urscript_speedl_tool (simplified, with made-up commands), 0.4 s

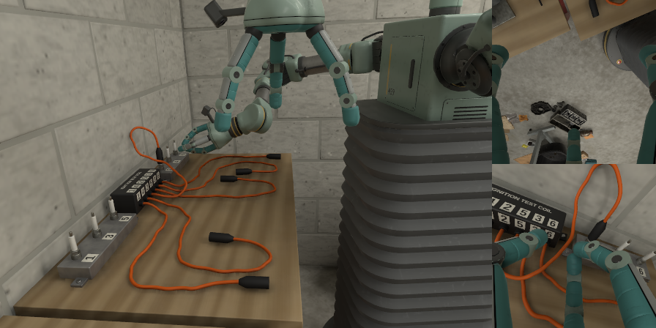R -196 293 992, -93 35 11, 17 12 98, 22, tips 0 -41 146, 7 4 147, -7 4 146. L 42 78 404, 0 100 0, -2 0 100, 142, tips 0 82 147, 71 -41 147, -71 -41 147. Base. Camera 425, -1 34 94, 100 4 0

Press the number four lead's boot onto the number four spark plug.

right: speedl(in_tool([-0.087, -0.257, -0.152, -0.14, -1.05, -0.04]), a=5)
right: rq_move(216)
right: set_thumb([0.000, 0.000, 0.000])
right: set_index([0.000, 0.000, 0.000])
right: set_middle([0.000, 0.000, 0.000])
left: speedl(in_tool([0.001, -0.003, 0.002, 0.00, 0.00, 0.00]), a=5)
left: rq_move(0)
left: set_thumb([0.000, 0.000, 0.000])
left: set_index([0.000, 0.000, 0.000])
left: set_middle([0.000, 0.000, 0.000])
set_base([0.000, 0.000, 0.000])
